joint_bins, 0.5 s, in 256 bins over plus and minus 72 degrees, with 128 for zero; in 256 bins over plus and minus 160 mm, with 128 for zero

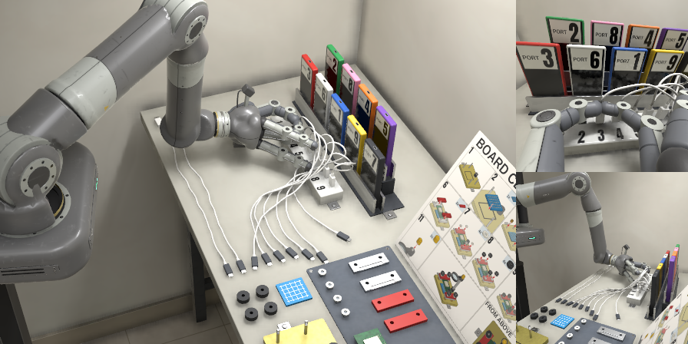R joints -43 70 16 101 72 -101 103, 593 447 68, 98 15 -15, 15 -99 1, 0, tips 0 -12 159, 30 124 158, 0 6 161, -30 124 158. Torso joints 843. Base. Camera 361 -1024 1251, 7 74 -67, 100 -9 1

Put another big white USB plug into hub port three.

128 124 129 130 129 129 126 34 128 104 139 128 128 128 128 163 148 128 128 128 129 128 128 128
